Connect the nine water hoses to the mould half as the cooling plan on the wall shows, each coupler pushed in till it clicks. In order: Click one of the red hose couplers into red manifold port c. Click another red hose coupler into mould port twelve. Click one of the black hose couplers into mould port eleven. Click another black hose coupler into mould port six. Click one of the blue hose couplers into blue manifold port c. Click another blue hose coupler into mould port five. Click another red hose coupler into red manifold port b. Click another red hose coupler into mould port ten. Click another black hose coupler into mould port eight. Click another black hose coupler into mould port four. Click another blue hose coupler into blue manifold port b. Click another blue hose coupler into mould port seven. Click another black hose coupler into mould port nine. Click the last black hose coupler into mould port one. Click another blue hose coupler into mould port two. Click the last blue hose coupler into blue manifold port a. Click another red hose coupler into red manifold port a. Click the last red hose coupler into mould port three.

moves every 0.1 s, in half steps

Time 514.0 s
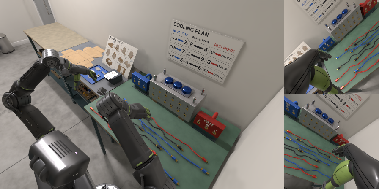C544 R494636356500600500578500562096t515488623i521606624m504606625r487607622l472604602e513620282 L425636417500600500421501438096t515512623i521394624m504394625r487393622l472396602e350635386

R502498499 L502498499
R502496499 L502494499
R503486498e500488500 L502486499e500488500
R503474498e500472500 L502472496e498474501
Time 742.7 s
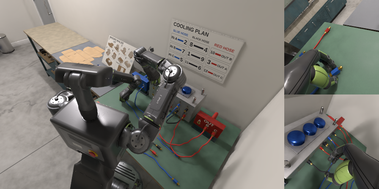C544 R521660453496598518582514445030t515524624i524569625m506569625r490541566l478539560e539602393 L471724474503600509592494538017t515471624i524438625m506440625r490460566l479461559e430646455

Lt500499500i500502500m500499500
Lt501487497i499507499m500502499r500500499l500500499
Lt502476492i498512497m499506497r500500497l501500498
Lt503471488i497516494m499512494l501500497
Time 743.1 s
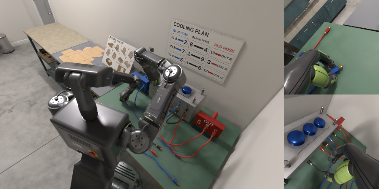C544 R521660453496598518582514445030t515524624i524569625m506569625r490541566l478539560e539602393 L471724474503600509592494538011t515465623i524439626m506441624r490460564l479461558e430646455

Lt502476490i497516494m499513494r500500497
Lt503475489r500500497l501500497
Lr500500497
Li498516494m500513494r500500497l500499498
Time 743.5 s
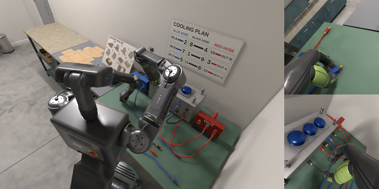C544 R521660453496598518582514445030t515524624i524569625m506569625r490541566l478539560e539602393 L471724474503600509592494538010t515465623i523439625m506442624r490460561l479461555e430646455

Lr500500497l500500498
hold
Lt503474489i497517494r500499497l500499498
hold
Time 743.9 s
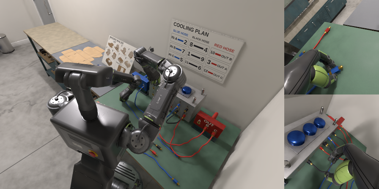C544 R521660453496598518582514445030t515524624i524569625m506569625r490541566l478539560e539602393 L471724474503600509592494538010t516465623i524439625m508442624r490460558l479460552e430646455

hold
hold
R500512486500504500500 L495490503r499499499l500499499
R499526471500508500500 L486472508500498497500
R498540455500514500500e512494486 L468456517500494500500
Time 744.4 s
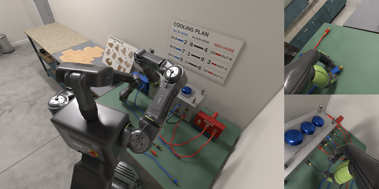C544 R521662451496598518581514443030t515524624i524569625m506569625r490541566l478539560e540603392 L470723475504600509592493538009t516466623i524440625m507442624r490459557l478459551e428644456

R497546443499522498500e510490486 L454450525500492500500m498513494r500498499
R497544436497530500500e515500490 L435452536500490500500
R497542436497534500500 L422456545500486500500
R497540443498536501500 L416464551500486500500
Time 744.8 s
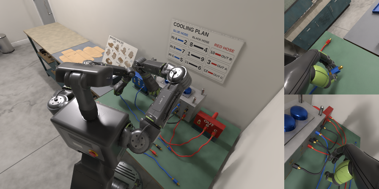C544 R521672439500598518570513429030t515524624i524569625m506569625r490541566l478539560e544602389 L459713482503599510590493544009t516466623i524440625m507442625r490457556l478459551e416638459

R499534450498538501500 L415468553500486500500e443478506
R498526452496538501500 L412474552500484500500
R499522454496538501500 L414476551500484500500
R499520457498536501500 L417480549501486502500
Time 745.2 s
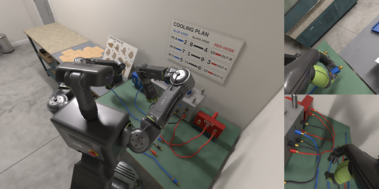C544 R521679427505599515544511411030t515524624i524569625m506569625r490541566l478539560e548604387 L438707495502600510583493555009t516466623i524440625m507442625r490457556l478459551e404634460

R497518458498536501500 L425482546501488502500
R500518458498538501500 L436486538501488502500
R500520461498538501500 L447488530500490500500
R501522463497536502500 L462492522500494500500
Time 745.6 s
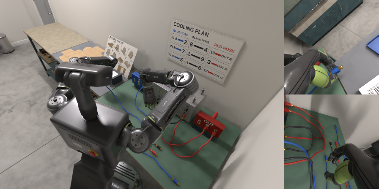C544 R521684419509599512518511402030t515524624i524569625m506569625r490541566l478539560e552606384 L424704504501600510578493562009t516466623i524440625m507442625r490457556l478459551e397634460

R500526466497536502500 L473494514501496502500
R501530467498538501500 L486494505
R500532468498538501500
R501534470498536501500
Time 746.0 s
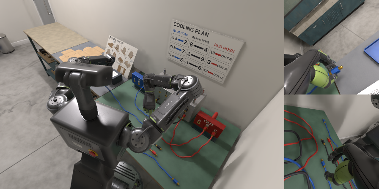C544 R520690412511599508490509401030t515524624i524569625m506569625r490541566l478539560e556609382 L420703506500599510577493564009t516466623i524440625m507442625r490457556l478459551e396635460

R501538470500536503500
R500542473500536503500e528534485
R500544476500538503500e530546487
R500548476500538503500e537556479 L500498497
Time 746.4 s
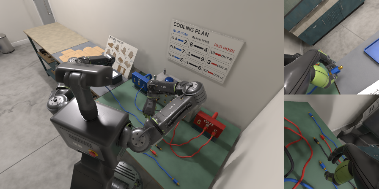C544 R520698407511599504466508406030t515524624i524569625m506569625r490541566l478539560e562616378 L420703506500599510577493564009t516466623i524440625m507442625r490457556l478459551e396635460

R501550477500536503500e532554480
R501552480500534503500e525546483
R500552483500532503500e523544481
R501542487498526501500e522548482
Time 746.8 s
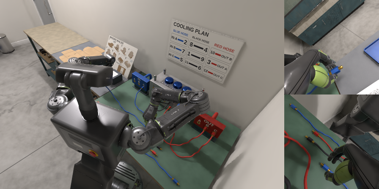C544 R520711402510600500440506420030t515524624i524569625m506569625r490541566l478539560e569626374 L420704506500599510577493563009t516466623i524440625m507442625r490457556l478459551e396635460

R500530490500520500500e514534488
R499516496
hold
R499498498
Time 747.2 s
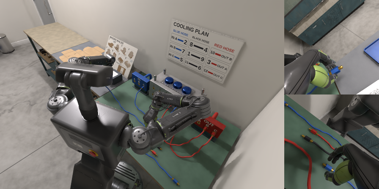C544 R520715401510600499433506426030t515524624i524569625m506569625r490541566l478539560e570631372 L420704506500599510577493563009t516466623i524440625m507442625r490457556l478459551e396635460

hold
R498498497
R488502501501494502500
R480508502501486502500
R477518502500486500500
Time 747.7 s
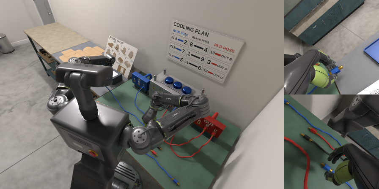C544 R518716402509600500437506423030t515524624i524569625m506569625r490541566l478539560e569631374 L420703506500599510577493563009t516466623i524440625m507442625r490457556l478459551e397635460

R481526501500490500500
R490530500500494500500
R499532498
R500528497
